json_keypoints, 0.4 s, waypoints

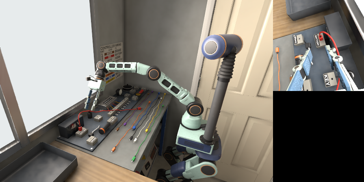R 657 314 166, 0 59 -81, 100 -2 -2, 40. Base. Camera 47 1017 678, 35 -85 -40, -92 -39 3
{"arm": {"points": [657.2, 243.4, 263.6, 626.9, 314.2, 166.8, 686.9, 313.1, 165.9]}, "base": [0.0, 0.0, 0.000]}

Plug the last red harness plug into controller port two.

{"arm": {"points": [614.2, 144.7, 320.7, 578.4, 182.3, 208.5, 637.8, 176.3, 203.5]}, "base": [-0.1, 0.1, 0.000]}
